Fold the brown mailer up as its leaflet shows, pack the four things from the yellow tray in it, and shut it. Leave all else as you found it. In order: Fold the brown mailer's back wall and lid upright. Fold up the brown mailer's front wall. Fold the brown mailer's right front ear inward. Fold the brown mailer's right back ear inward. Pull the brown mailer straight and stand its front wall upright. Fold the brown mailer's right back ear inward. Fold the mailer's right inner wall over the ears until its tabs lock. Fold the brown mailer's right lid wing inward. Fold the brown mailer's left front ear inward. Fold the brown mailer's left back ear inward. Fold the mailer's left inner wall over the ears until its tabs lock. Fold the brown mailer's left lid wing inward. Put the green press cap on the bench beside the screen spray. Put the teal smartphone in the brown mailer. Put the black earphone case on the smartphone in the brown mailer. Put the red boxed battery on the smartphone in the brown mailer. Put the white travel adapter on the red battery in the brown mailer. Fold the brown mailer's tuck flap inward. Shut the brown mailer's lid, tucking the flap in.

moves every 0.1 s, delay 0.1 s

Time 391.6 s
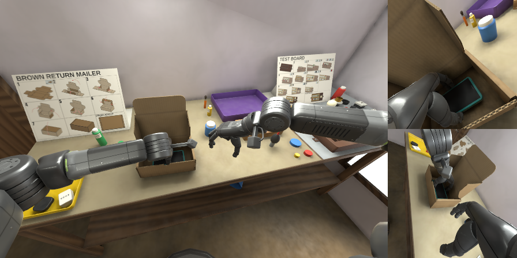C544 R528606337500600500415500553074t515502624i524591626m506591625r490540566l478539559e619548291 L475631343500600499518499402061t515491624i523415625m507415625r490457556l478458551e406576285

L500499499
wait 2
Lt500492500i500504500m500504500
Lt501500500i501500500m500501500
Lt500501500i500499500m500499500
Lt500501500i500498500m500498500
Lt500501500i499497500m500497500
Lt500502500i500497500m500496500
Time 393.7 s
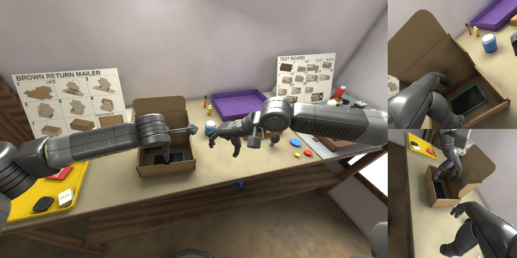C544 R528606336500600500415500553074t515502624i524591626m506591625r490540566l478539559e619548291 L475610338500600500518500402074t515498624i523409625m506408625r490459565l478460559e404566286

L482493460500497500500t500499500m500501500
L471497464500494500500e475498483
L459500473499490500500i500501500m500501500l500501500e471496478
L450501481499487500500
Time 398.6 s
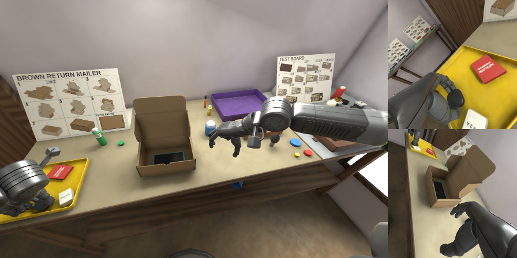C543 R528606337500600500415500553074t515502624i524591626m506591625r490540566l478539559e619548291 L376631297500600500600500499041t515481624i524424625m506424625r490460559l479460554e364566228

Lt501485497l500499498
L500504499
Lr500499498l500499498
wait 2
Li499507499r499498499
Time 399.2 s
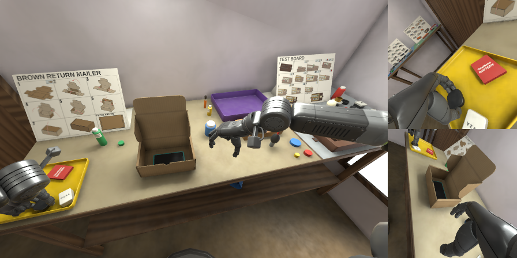C543 R528606337500600500415500553074t515502624i524591626m506591625r490540566l478539559e619548291 L376631297500600501600500499041t515481624i524425625m506424625r490459556l478458551e364566228

L500501499
L500497499
L500490499
L500482499
L500475499
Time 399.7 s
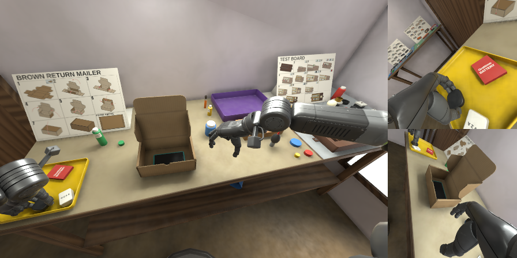C544 R529606337500600500415500553074t515502624i524591626m506591625r490540566l478539559e620548291 L376629296500600500600500499041t515481624i523424625m506424625r490457556l478458551e365566228

L500473500
L500480500
hold
hold
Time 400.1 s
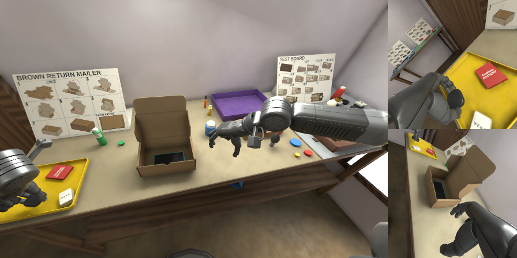C544 R528606337500600500415500553074t515502624i524591626m506591625r490540566l478539559e619548291 L376621296500600500600500499041t515481624i523424625m506424625r490457556l478458551e364564227

hold
hold
L516493505500508500500
L532488511500516500500
L544485515500521500500
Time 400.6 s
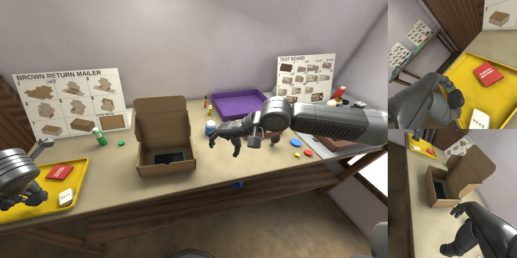C544 R529606337500600500415500553074t515502624i524591626m506591625r490540566l478539559e620548291 L379620298500600500600500493041t515481624i523424625m506424625r490457556l478458551e365564227

L544487515500521500500e504501521
L544489515500521500500e505499523
L543491515500522500500
L543493515500521499500
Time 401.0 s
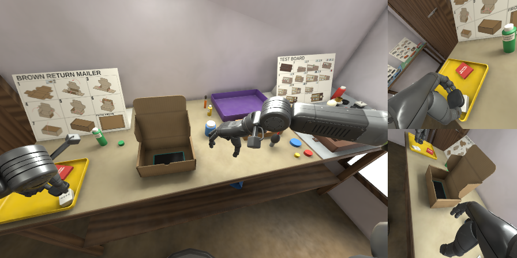C543 R528606337500600500415500553074t515502624i524591626m506591625r490540566l478539559e619548291 L398615304499600500592500462041t515481624i523424625m506424625r490457556l478458551e367564238

L543493515500521499500
L544493515500521499500
L544492515500522500500e510500527
L543492515500522500500e511498527
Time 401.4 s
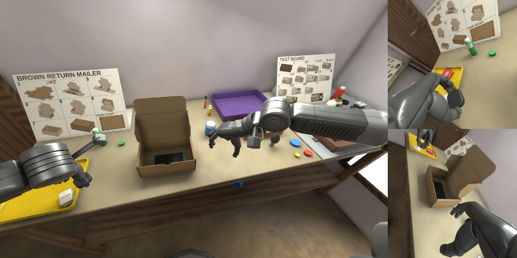C544 R528607337500600500415500553074t515502624i524591626m506591625r490540566l478539559e619548291 L415613310500600499578500437041t515481624i523424625m506424625r490457556l478458551e370566248

L543492515500521500500e512498527
L544492514500521499500e514499527
L544492514500521499500e516499527
L547493513500520500500e519500530
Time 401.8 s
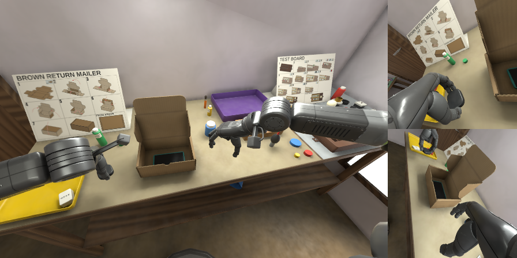C544 R528606337500600500415500553074t515502624i524591626m506591625r490540566l478539559e619548291 L429610315500600499560500420041t515481624i523424625m506424625r490457556l478458551e374565256

L551494512501519500500e523500533
L555495511501518500500e527501535
L557497510500517499500e532501536
L556497511500516499500e533501534
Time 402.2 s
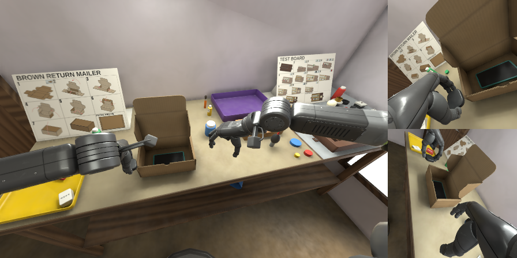C544 R528606337500600500415500553074t515502624i524591626m506591625r490540566l478539559e619548291 L449608320499600500538500407041t515481624i523424625m506424625r490457556l478458551e383565269

L552498513500516499500e532500530
L539497520501513500500
L525498526501509500500
L509501532
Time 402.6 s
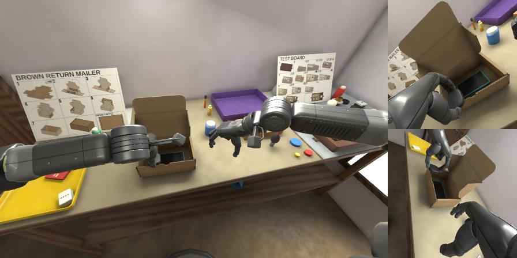C544 R528606336500600500415500553074t515502624i524591626m506591625r490540566l478539559e619548291 L467608327499600499520500402041t515481624i523424625m506424625r490457556l478458551e394565280

L499505534
L495512529
L495519520
L497527511
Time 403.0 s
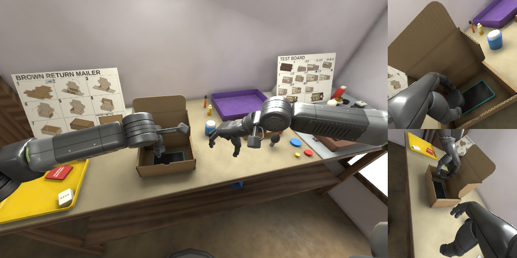C544 R528606336500600500415500553074t515502624i524591626m506591625r490540566l478539559e619548291 L468611339500600499517499402041t515481624i523424625m506424625r490457556l478458551e399566283

L498532505e501515497
L499533500m500508498e501514497
L499530498
L499523498
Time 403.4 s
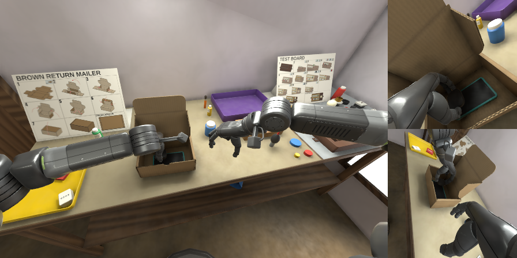C544 R528606336500600500415500553074t515502624i524591626m506591625r490540566l478539559e619548291 L467625341500600500518500402041t515481624i523425625m506424625r490457556l478458551e400573282

L499516499
L499508499
L500503499
hold
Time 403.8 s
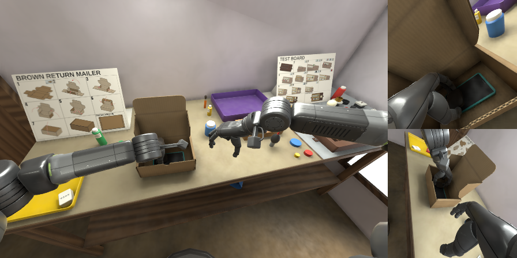C544 R528606336500600500415500553074t515502624i524591626m506591625r490540566l478539559e619548291 L467629341500600500518500402041t515481624i523425625m506424625r490457556l478458551e400575282

hold
Lt500493499i500503499m500504499
Lt499500500i500501500m500501500
L499499499t500501500i500499500m500499500
Lt500501500i500498500m500498500
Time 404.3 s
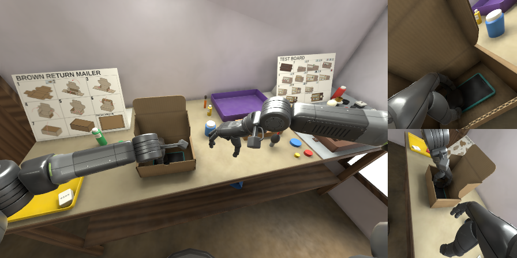C544 R528606336500600500415500553074t515502624i524591626m506591625r490540566l478539559e619548291 L467629341500600500518500402044t515483624i524424625m507423625r490457556l478458551e400575282

Lt500501500i500497500m500497500
Lt500502500i500497500m500497500
Lt500505500i500496500m500496500r500502504l500501503
Lr500501504
Lr500502507l501502506
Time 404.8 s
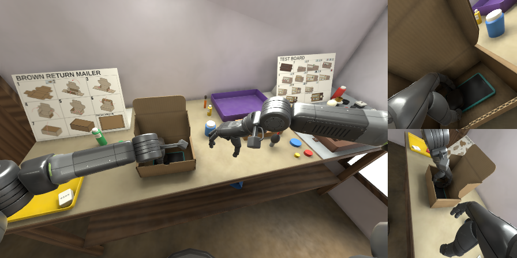C544 R528606336500600500415500553074t515502624i524591626m506591625r490540566l478539559e619548291 L467629341500600500518500402051t515486624i524420625m507419625r490458557l478459552e400575282

Ll500501503
L499488499r500500504l500500503
L500469499r500500502l500500502
L500455498r500500502e497477504
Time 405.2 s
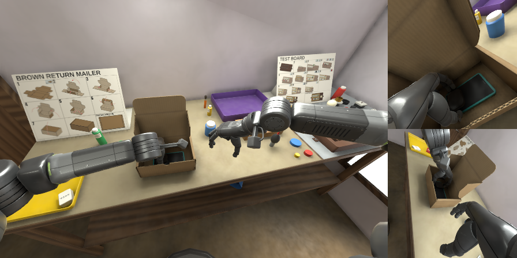C544 R528606336500600500415500553074t515502624i524591626m506591625r490540566l478539559e619548291 L467627341500600500518500402054t515488624i524419625m507418625r490459563l478460557e400575282

L500455495e497476504
L501463487r500500502l501500501e496480502
L502473477
L500482467499499500500
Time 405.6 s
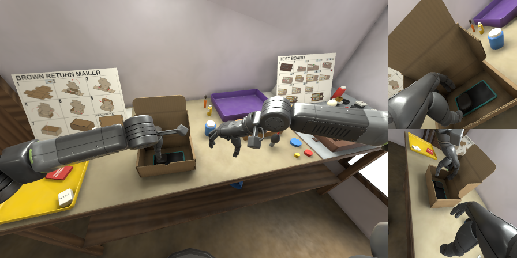C544 R528606336500600500415500553074t515502624i524591626m506591625r490540566l478539559e619548291 L468610337500600500518500402054t515488624i524418625m507418625r490459566l479460559e398565283

L495490461500498500500r500501500l500501501
L484496462500495500500t500502500i500498500m500498500
L469499470500491500500
L455500479499487500500t500503500i500497500m500497500e470498474
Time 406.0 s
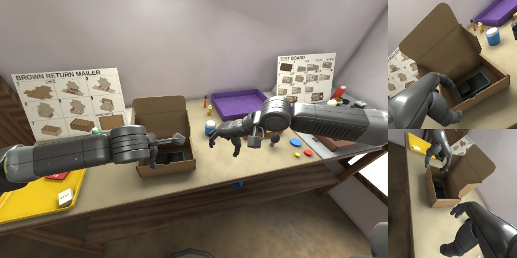C544 R528606336500600500415500553074t515502624i524591626m506591625r490540566l478539559e619548291 L463608324500600501524501403057t515489624i524417625m507417625r490460566l478461560e392566278

L446501485499485500500e467496468
L443502488499484500500t500503500i500497500m500497500e468496465
L444503490500484500500e471499464
L445504494500483500500t500504500i500497500m500497500e476499467
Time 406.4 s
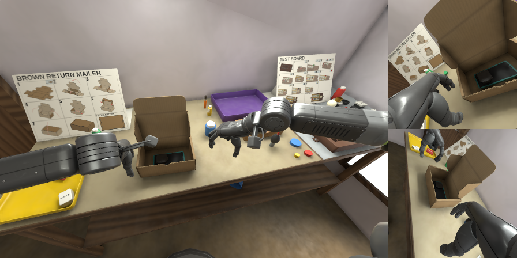C544 R528607337500600500415500553074t515502624i524591626m506591625r490540566l478539559e619548291 L445609320500600500541500409062t515491624i524415625m507414625r490460566l478461560e383565269

L447505498500482500500
L449506502500480500500t500504500i500497500m500497500
L451507503500480500500
L451507504500479501500t500503500i500497500m500497500
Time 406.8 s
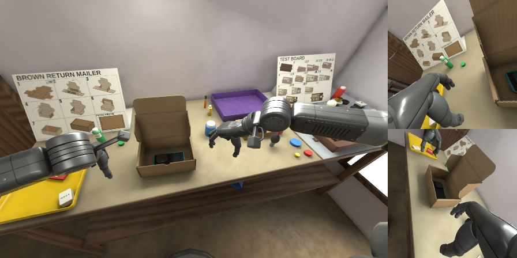C544 R528606337500600500415500553074t515502624i524591626m506591625r490540566l478539559e619548291 L423611319501600500564499424069t515496624i524411625m507411625r490460566l478461560e373565255

L450507505500479501500
L451506506500479501500t500503500i500497500m500497500e494498488
L451506505500479500500e494498488
L451505505500480500500t500503500i500497500m500497500e496497491
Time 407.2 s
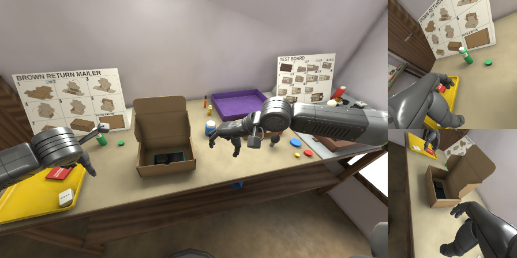C544 R528606337500600500415500553074t515502624i524591626m506591625r490540566l478539559e619548291 L404614322500600500583500444075t515498624i524408625m507408625r490460566l478461560e371565249

L451505505500480500500
L451507505500479501500t500503500i500497500m500497500
L452510505500479501500
L451513505500479501500t500504500i500496500m500496500
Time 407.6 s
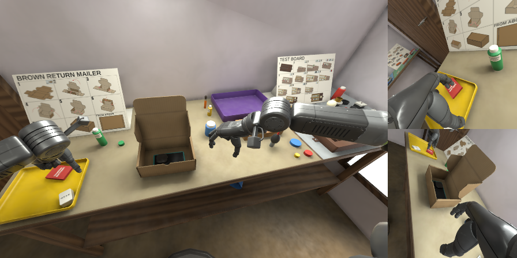C544 R528607337500600500415500553074t515502624i524591626m506591625r490540566l478539559e619548291 L387617324500600499594499466081t514501624i524406625m507406625r490460566l478461560e370565247

L451515505501480500500
L461514503500483500500i500498500
L479508501
hold
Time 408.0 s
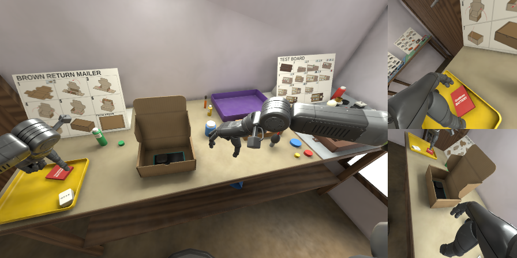C544 R529607337500600500415500553074t515502624i524591626m506591625r490540566l478539559e620548291 L370623325501600499600499491087t514504624i524402625m507402625r490460566l478461560e371568248

L501498500501500501500
hold
hold
L500507499e500499501
